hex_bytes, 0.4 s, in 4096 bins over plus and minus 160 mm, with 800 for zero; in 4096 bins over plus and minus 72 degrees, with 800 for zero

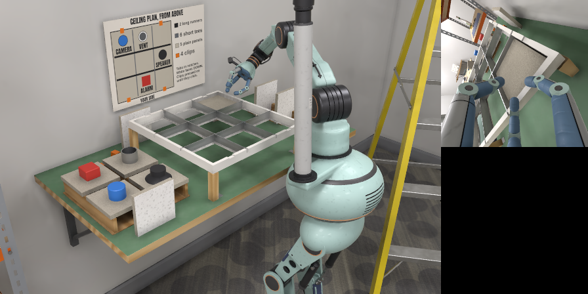R 48 723 1921, -60 52 -61, 38 85 36, 41, tips 0 -28 147, 25 14 146, -25 14 146. Base. Camera 891, 0 47 88, 100 0 0

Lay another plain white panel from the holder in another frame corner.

7D472668C77E8068CDB7A800800800800800800800800800800800800
